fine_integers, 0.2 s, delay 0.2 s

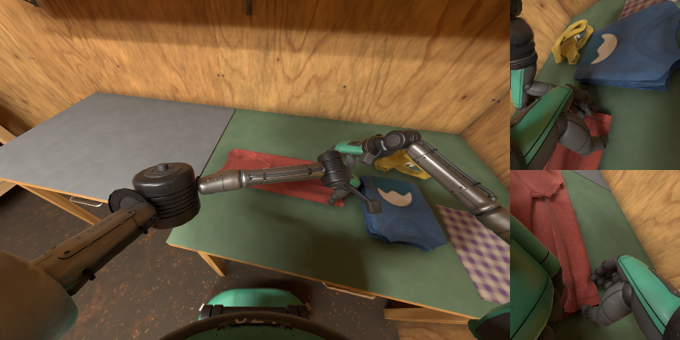R 545 -298 820, 0 1 -100, 83 56 0, 44, tips 15 17 124, 21 76 126, 4 76 125, -13 76 122, -28 79 109. L 415 -266 818, 0 0 -100, -52 85 0, 43, tips 15 -18 124, 21 -76 126, 4 -76 125, -13 -77 122, -27 -79 109. Base. Head 0 43. Camera 135 0 1294, 64 0 -77, 0 -100 0
54537,-29842,82007,-14679,-27714,-63,4363,1484,1745,12430,2091,7584,12550,402,7631,12541,-1286,7647,12207,-2757,7877,10904,41544,-26567,81815,-8542,30209,-33,4317,1521,-1757,12439,2090,-7577,12554,377,-7572,12521,-1271,-7669,12165,-2701,-7862,10906,0,0,0,-14,7493

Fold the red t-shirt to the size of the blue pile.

54508,-29842,81223,-14673,-27713,-60,4358,1496,1721,12431,2145,7603,12557,405,7649,12546,-1239,7583,12229,-2751,7895,10903,41564,-26529,81023,-8560,30224,1,4327,1528,-1749,12440,2086,-7571,12550,377,-7672,12521,-1268,-7655,12166,-2704,-7876,10905,-1,17,5,-34,7497
